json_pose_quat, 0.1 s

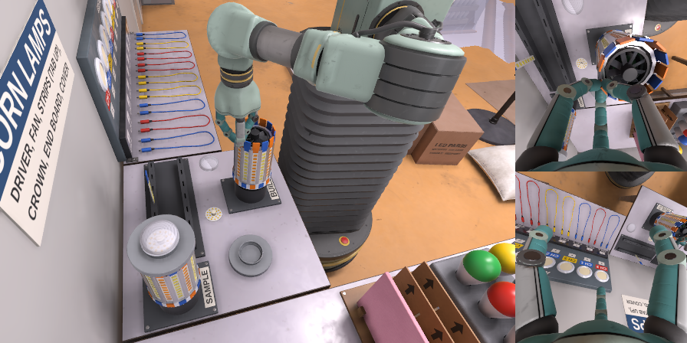R 522 -22 1239, 0 0 -100, 0 100 0, 142, tips 0 -82 147, 71 41 147, -71 41 147. L 417 322 992, -4 -2 -100, -82 -57 5, 0, tips 0 9 146, 7 -4 145, -5 -4 145. Base. Camera 450 822 1449, -11 -66 -75, -99 9 7
{"right": {"position": [0.522, -0.022, 1.239], "rotation": [0.001, 0.000, -1.000, 0.001], "gripper": 0.142, "thumb": [0.000, -0.082, 0.147], "index": [0.071, 0.041, 0.147], "middle": [-0.071, 0.041, 0.147]}, "left": {"position": [0.417, 0.322, 0.992], "rotation": [0.018, 0.886, -0.463, -0.015], "gripper": 0.000, "thumb": [0.000, 0.009, 0.146], "index": [0.007, -0.004, 0.145], "middle": [-0.005, -0.004, 0.145]}, "base": [0.000, 0.000, 0.000]}

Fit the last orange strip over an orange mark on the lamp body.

{"right": {"rotation": [0.001, 0.000, -1.000, 0.000]}, "left": {"position": [0.416, 0.323, 0.991], "thumb": [0.000, 0.010, 0.147], "index": [0.009, -0.005, 0.146], "middle": [-0.007, -0.004, 0.145]}}
